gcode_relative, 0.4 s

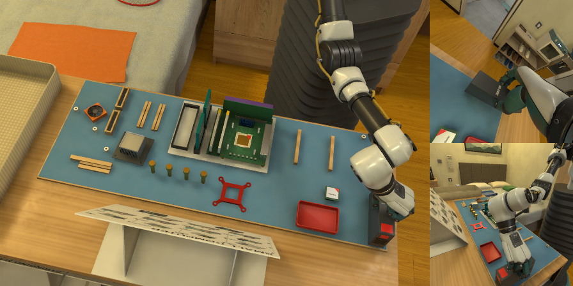R 618 -208 93, 0 0 -100, 51 86 0, 34, tips 15 23 124, 23 72 125, 6 72 125, -10 40 61, -21 40 55. Base. Camera 931 -825 1113, -51 22 -83, 32 95 5

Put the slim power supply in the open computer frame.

G91 G1 X-0.3 Y0.3 Z2.7 A0.0 B0.0 C0.0 S19.4
M100 (ring) 0.1 0.4 -1.3
M100 (little) -0.8 1.1 -2.4
